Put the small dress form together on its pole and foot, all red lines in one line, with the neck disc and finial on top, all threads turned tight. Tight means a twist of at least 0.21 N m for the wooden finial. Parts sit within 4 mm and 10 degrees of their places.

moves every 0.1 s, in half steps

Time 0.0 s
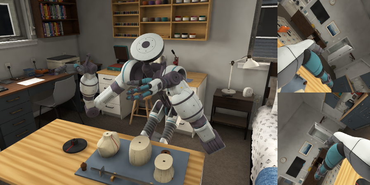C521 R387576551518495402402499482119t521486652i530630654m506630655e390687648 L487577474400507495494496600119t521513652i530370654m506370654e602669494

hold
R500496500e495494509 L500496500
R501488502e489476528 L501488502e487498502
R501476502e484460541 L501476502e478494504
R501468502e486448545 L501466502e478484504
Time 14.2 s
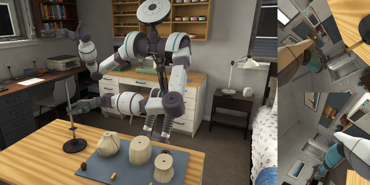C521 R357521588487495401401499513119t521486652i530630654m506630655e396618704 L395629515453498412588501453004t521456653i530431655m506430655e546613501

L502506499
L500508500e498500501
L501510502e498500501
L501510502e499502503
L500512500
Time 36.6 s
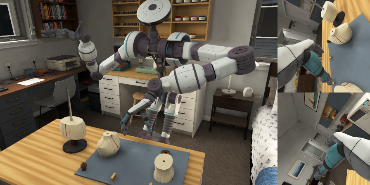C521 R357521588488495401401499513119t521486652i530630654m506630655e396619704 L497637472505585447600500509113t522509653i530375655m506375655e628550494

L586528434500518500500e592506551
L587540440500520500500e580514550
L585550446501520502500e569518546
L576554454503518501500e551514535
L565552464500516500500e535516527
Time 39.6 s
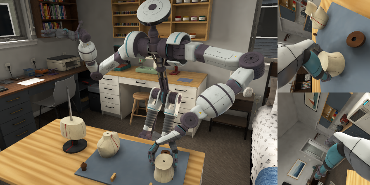C521 R357521588487495401401499513119t521486652i530630654m506630655e396618704 L528671453491585448599500483085t522495653i529389655m506390655e647561507

Lt500496500i500503500
hold
Lt500501500i500503500
Li500503500
Li500498500
Lt500495500i500501500m500502500
Lt500489500i500505500m500504500
Lt500485500i500508500m500505500
hold
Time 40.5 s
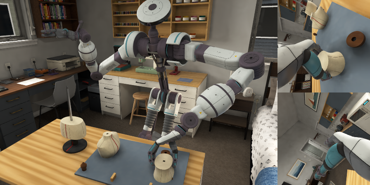C521 R357521588487495401401499513119t521486652i530630654m506630655e396618704 L528671453491585448599500483080t522491654i530392655m506389655e647561507

Lt500486500i500509500m500506500
hold
Lm500506499
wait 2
L500478500
L496452502500498500500
L479426508500494500500
L460416519500488500500
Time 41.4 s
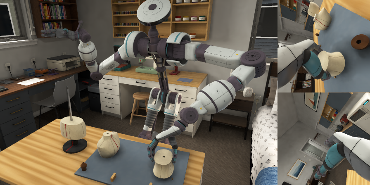C521 R357521588487495401401499513119t521486652i530630654m506630655e396618704 L526662454492585447599500485080t522491654i530393655m506389654e649558508

L442414528500482500500
L433422531500478500500e472492478
L424426532500476500500e455490466
L424428535500476500500e446492462
L423430538498476501500e438494459
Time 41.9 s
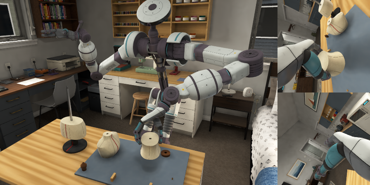C521 R357521588487495401401499513119t521486652i530630654m506630655e396618704 L509641462502585447600500505080t522491654i530393655m506389654e641556502

L423430538498476501500e423488455
L423430538500478500500
L424432535500478500500
L422432536500476500500
L422432536499476498500e387472459
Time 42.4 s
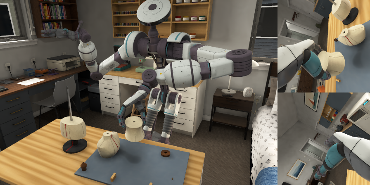C521 R357521588487495401401499513119t521486652i530630654m506630655e396618704 L489622471513585449596501527080t522491654i530393655m506389654e618552490

L424430535497476499500e385464465
L424428535498476501500e384464472
L423432538500476500500e380464478
L423430538499476498500e375462485
L424430535499476498500e378458492
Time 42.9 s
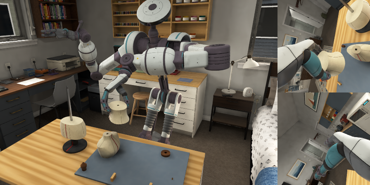C521 R357521588487495401401499513119t521486652i530630654m506630655e396618704 L468603481525585453587502549080t522491654i530393655m506389654e587543482

L424432535500476500500e380460500
L422430536500476500500e379460508
L422428536499476498500e380460514
L424432535499478498500e383460521
L424430535497478499500e387460528
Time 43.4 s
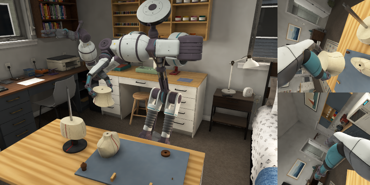C521 R357521588487495401401499513119t521486652i530630654m506630655e396618704 L448584490535585460574501567080t522491654i530393655m506389654e555532484

L424432535498476501500e392440539
L422434536498476501500e397408554
L418440538498476501500e397386572
L414448542500476500500e398384587
L410462544500474500500e391418591
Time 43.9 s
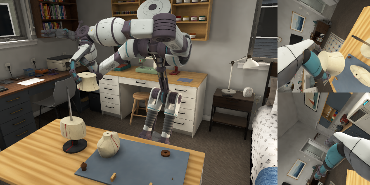C521 R357521588487495401401499513119t521486652i530630654m506630655e396619704 L427568500544585469556501583080t522491654i530393655m506389654e526508500

L406474544498474501500e389466583
L403500543498476501500e386512573
L406508539498478501500e392530570
L420516537498480501500e404552558
L435520531498484501500e424568541
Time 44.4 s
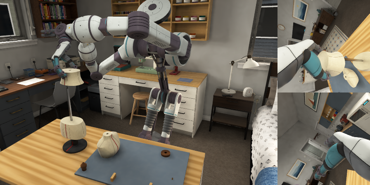C521 R357521588487495401401499513119t521486652i530630654m506630655e396618704 L402567511550584480535501594080t522491654i530393655m506389654e496511520

L455512522498490501500e447546532
L471508514498494501500e467520527
L486506507498496501500e483512515
hold
hold
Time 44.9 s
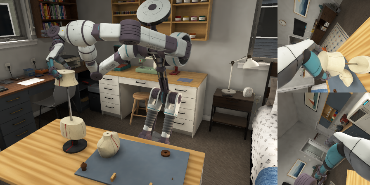C521 R357521588487495401401499513119t521486652i530630654m506630655e396618704 L394569515551585483529502596080t522491654i530393655m506389654e487518526

hold
hold
L502502499499502503500
L504506498
L504508498
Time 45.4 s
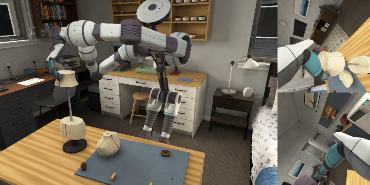C521 R357521588487495401401499513119t521486652i530630654m506630655e396619704 L395569515549585482530503595080t522491654i530393655m506389654e488518524

L502510499
L499510498
L497510499
L498510501
L501510502
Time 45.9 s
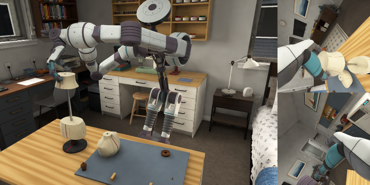C521 R357521588487495401401499513119t521486652i530630654m506630655e396619704 L394572514549585482530503595080t522491654i530393655m506389654e488519524

L502510499
L502510499
L500512500
L500512500
L500512500
